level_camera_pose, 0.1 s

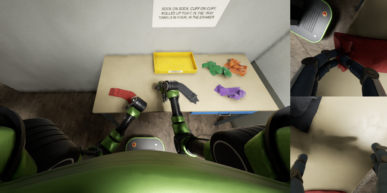R 131 796 428, 0 100 0, 51 0 -86, 126, tips 0 -75 145, 12 74 147, -12 74 147. L -63 815 299, 2 100 -4, -43 5 90, 1, tips 0 10 146, 12 -8 148, -12 -7 148. Base. Head 0 63. Camera 1674, 0 89 45, 100 0 0
R533699357500600500551500414126t500500500i500500500m500500500 L484704325502600496457505590001t500500500i500500500m500500500 B500500500 E500500

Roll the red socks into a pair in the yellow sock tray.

L484701325510597478459525588000t500474486i500521489m500520489
